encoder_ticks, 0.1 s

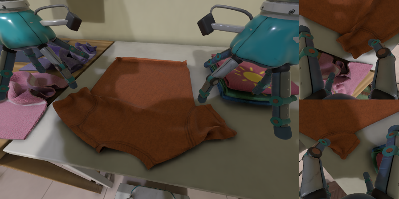R joints 80 45 -83 122 -99 79 -17, 345 -125 91, 0 0 -100, 34 -94 0, 111, tips 0 -62 124, 96 0 109, 0 63 124, -93 0 111. L joints 82 73 -95 129 -98 67 -36, 351 273 88, 0 1 -100, -34 -94 -1, 112, tips 0 62 124, 96 0 109, 0 -63 124, -96 0 108. Torso joints 410. Base. Head 9 46. Camera 157 12 243, 69 10 -72, 15 -99 0
2957,2565,1102,3436,918,2949,1857,111,0,-62,124,96,0,109,0,63,124,-93,0,111,2983,2873,970,3512,935,2816,1633,112,0,62,124,96,0,109,0,-63,124,-96,0,108,410,0,0,2048,2146,2569

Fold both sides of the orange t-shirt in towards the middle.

2954,2564,1099,3436,913,2947,1858,98,0,-56,123,96,0,108,0,53,123,-96,0,108,2978,2874,967,3515,928,2813,1636,99,0,56,123,96,0,109,0,-54,123,-96,0,109,410,0,0,2048,2146,2569
